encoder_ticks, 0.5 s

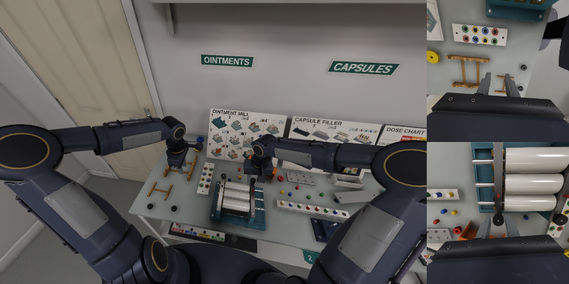R joints 1 36 27 102 -40 60 -137, 444 -99 119, 0 -1 -100, -9 100 -1, 31. L joints 37 22 53 108 -40 69 -57, 412 221 175, 0 0 -100, -100 0 0, 31. Torso joints 589. Base. Camera 54 16 707, 71 13 -69, 18 -98 0
2057,2456,2353,3213,1589,2736,488,31,2464,2304,2649,3273,1591,2838,1403,31,589,0,0,2048

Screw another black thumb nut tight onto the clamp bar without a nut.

2075,2460,2379,3212,1577,2744,370,0,2463,2304,2649,3273,1591,2839,1403,31,589,0,0,2048
